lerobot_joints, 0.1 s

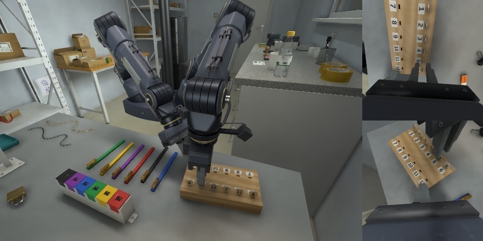R joints -38 66 7 77 -23 19 -5, 484 267 50, 26 52 -81, 89 -45 0, 0. L joints 16 43 12 71 -31 66 -82, 570 320 79, 0 0 -100, 100 5 0, 17. Torso joints 419. Camera 883 375 430, -82 -28 -50, -30 95 -3
{"right_j1.pos": -38.0, "right_j2.pos": 65.8, "right_j3.pos": 7.5, "right_j4.pos": 77.5, "right_j5.pos": -23.2, "right_j6.pos": 18.6, "right_j7.pos": -5.5, "right_grip.pos": 0, "left_j1.pos": 16.3, "left_j2.pos": 43.5, "left_j3.pos": 12.4, "left_j4.pos": 71.5, "left_j5.pos": -31.3, "left_j6.pos": 66.2, "left_j7.pos": -81.5, "left_grip.pos": 16, "t1.pos": 419.0}

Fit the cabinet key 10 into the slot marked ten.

{"right_j1.pos": -37.9, "right_j2.pos": 66.6, "right_j3.pos": 7.4, "right_j4.pos": 77.1, "right_j5.pos": -23.2, "right_j6.pos": 18.6, "right_j7.pos": -5.5, "right_grip.pos": 1, "left_j1.pos": 16.8, "left_j2.pos": 45.5, "left_j3.pos": 11.9, "left_j4.pos": 71.0, "left_j5.pos": -31.4, "left_j6.pos": 64.9, "left_j7.pos": -81.2, "left_grip.pos": 16, "t1.pos": 418.5}
